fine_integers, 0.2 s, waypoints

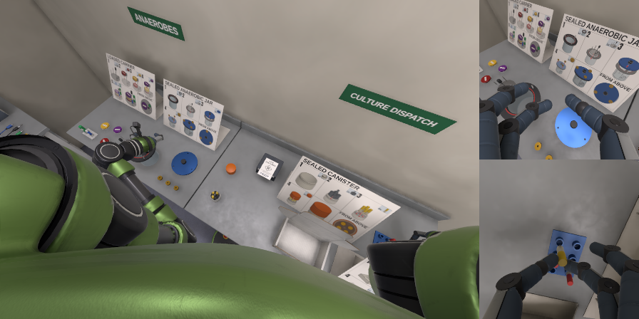R 245 -747 920, -1 -1 -100, -100 3 1, 23, tips 0 -9 144, 12 49 146, -12 13 145. L 454 471 1149, 72 30 -62, 31 -95 -10, 33, tips 0 17 145, 12 -49 146, -12 -16 147. Base. Camera 93 10 1789, 44 8 -89, 18 -98 0
24477,-74674,92019,21859,-22440,13,2306,0,-899,14419,1151,4947,14649,-1152,1287,14540,45446,47105,114884,-26222,-3485,-12343,3283,0,1707,14540,1152,-4935,14647,-1151,-1637,14677,0,0,0

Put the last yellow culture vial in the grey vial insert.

24112,-72707,93019,21951,-22521,-21,930,0,-543,14209,1152,4963,14650,-1152,676,14330,45433,47109,114887,-26222,-3481,-12342,3226,0,1609,14620,1152,-4965,14664,-1152,-1580,14644,-43,6,0
